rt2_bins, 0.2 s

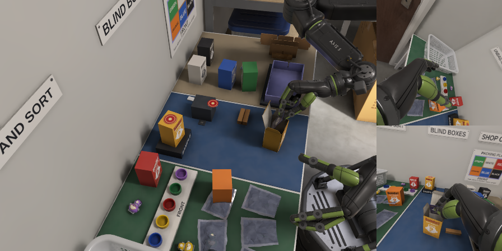R 449 -43 127, 60 29 -75, 75 -52 41, 0, tips 15 41 124, 16 53 125, 7 45 64, -10 42 57, -22 41 52. L 528 256 257, 87 -44 -22, -35 -87 33, 96, tips 15 12 123, 21 -106 124, 4 -106 125, -13 -107 122, -28 -104 102. Base. Camera 731 529 789, -1 -66 -75, -99 10 -7

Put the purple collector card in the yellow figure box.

0 133 125 115 128 128 128 255 128 128 128 128 128 128 128 128 128 128 128 128 128 128 128 128 128 128 128 128 128 0 128 128 128 128 128 128 128 128 128 128 128 128 128 128 128 128 128 128
